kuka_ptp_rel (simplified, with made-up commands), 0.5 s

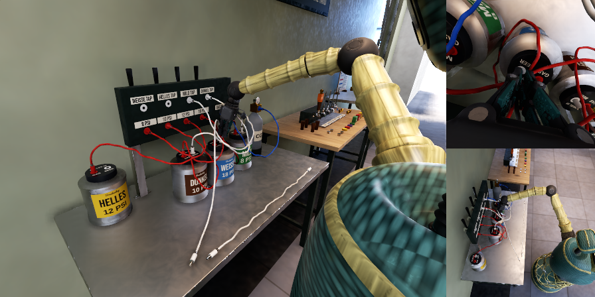R joints 140 36 24 85 -45 -51 -4, 883 -387 270, 29 11 -95, -34 94 0, 7. Torso joints 501. Base. Camera 81 315 638, 69 -61 -39, -66 -75 0

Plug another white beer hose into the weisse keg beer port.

PTP_REL {A1 -2.05, A2 -0.15, A3 0.25, A4 -0.58, A5 -0.51, A6 0.05, A7 0.33}
GRIP(0.3)
SET_torso({t1 -1.4})
